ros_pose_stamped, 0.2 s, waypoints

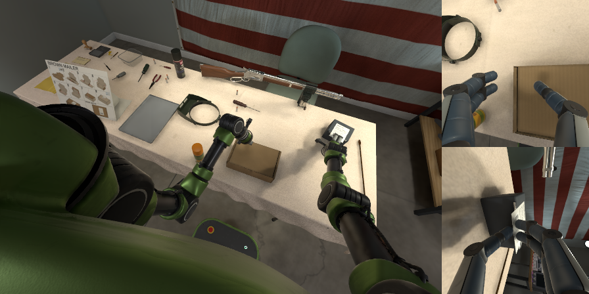R 832 -346 817, 93 -26 -26, 25 -7 97, 3, tips 0 -12 145, 12 8 147, -12 8 147. L 575 138 884, 43 23 -87, -4 -96 -27, 60, tips 0 40 145, 12 -38 146, -12 -37 146. Base. Head 24 60. Camera 96 27 1627, 45 20 -87, 41 -91 0
right_pose: {position: {x: 0.8315, y: -0.3458, z: 0.8170}, orientation: {x: 0.631, y: 0.480, z: 0.369, w: 0.485}}
right_gripper: {position: 0.0025}
right_thumb: {thumb_x: 0.0000, thumb_y: -0.0118, thumb_z: 0.1451}
right_index: {index_x: 0.0115, index_y: 0.0079, index_z: 0.1469}
right_middle: {middle_x: -0.0115, middle_y: 0.0077, middle_z: 0.1469}
left_pose: {position: {x: 0.5750, y: 0.1382, z: 0.8841}, orientation: {x: -0.966, y: 0.049, z: -0.218, w: 0.131}}
left_gripper: {position: 0.0603}
left_thumb: {thumb_x: 0.0000, thumb_y: 0.0398, thumb_z: 0.1450}
left_index: {index_x: 0.0115, index_y: -0.0378, index_z: 0.1464}
left_middle: {middle_x: -0.0115, middle_y: -0.0374, middle_z: 0.1462}
base: {forward: 0.0000, left: 0.0000, turn_left: 0.000}
head: {pan: 0.420, tilt: 1.048}

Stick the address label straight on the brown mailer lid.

right_pose: {position: {x: 0.8311, y: -0.3459, z: 0.8166}, orientation: {x: 0.631, y: 0.480, z: 0.369, w: 0.485}}
right_gripper: {position: 0.0000}
right_thumb: {thumb_x: 0.0000, thumb_y: -0.0078, thumb_z: 0.1461}
right_index: {index_x: 0.0115, index_y: 0.0055, index_z: 0.1468}
right_middle: {middle_x: -0.0115, middle_y: 0.0051, middle_z: 0.1467}
left_pose: {position: {x: 0.5783, y: 0.1398, z: 0.8848}, orientation: {x: -0.964, y: 0.056, z: -0.222, w: 0.133}}
left_gripper: {position: 0.0604}
left_thumb: {thumb_x: 0.0000, thumb_y: 0.0399, thumb_z: 0.1454}
left_index: {index_x: 0.0115, index_y: -0.0373, index_z: 0.1464}
left_middle: {middle_x: -0.0115, middle_y: -0.0371, middle_z: 0.1463}
base: {forward: 0.0000, left: -0.0001, turn_left: 0.000}
head: {pan: 0.417, tilt: 1.048}
